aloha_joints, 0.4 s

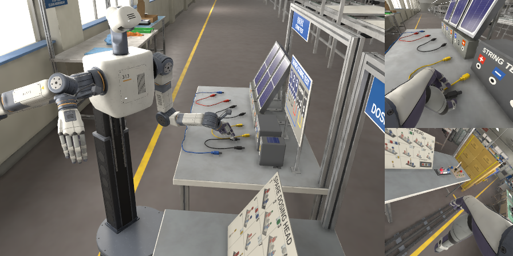R joints 107 104 -83 139 74 -89 57, 363 -422 325, 0 0 -100, 91 -42 0, 96, tips 15 -12 123, 21 106 124, 4 106 125, -13 107 122, -28 104 102. L joints -11 11 7 117 -39 -98 127, 380 463 26, 49 37 -79, 60 -80 0, 20, tips 15 -23 124, 16 -71 125, 6 -44 75, -10 -40 66, -22 -39 60. Torso joints 779. Base. Camera 1236 -849 863, -59 67 -45, 75 66 0
[-0.197, 0.192, 0.114, 2.042, -0.679, -1.705, 2.223, 0.20, 0.015, -0.023, 0.124, 0.016, -0.071, 0.125, 0.006, -0.044, 0.075, -0.010, -0.040, 0.066, -0.022, -0.039, 0.060, 1.871, 1.811, -1.451, 2.422, 1.283, -1.557, 0.997, 1.00, 0.015, -0.012, 0.123, 0.021, 0.106, 0.124, 0.004, 0.106, 0.125, -0.013, 0.107, 0.122, -0.028, 0.104, 0.102, 0.779, 0.000, 0.000, 0.000]

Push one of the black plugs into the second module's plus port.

[-0.206, 0.212, 0.095, 2.012, -0.663, -1.694, 2.268, 0.21, 0.015, -0.023, 0.124, 0.015, -0.071, 0.125, 0.006, -0.044, 0.074, -0.010, -0.041, 0.066, -0.021, -0.039, 0.060, 1.872, 1.810, -1.451, 2.422, 1.283, -1.557, 0.997, 1.00, 0.015, -0.012, 0.123, 0.021, 0.106, 0.124, 0.004, 0.106, 0.125, -0.013, 0.107, 0.122, -0.028, 0.104, 0.102, 0.779, 0.000, 0.000, 0.000]
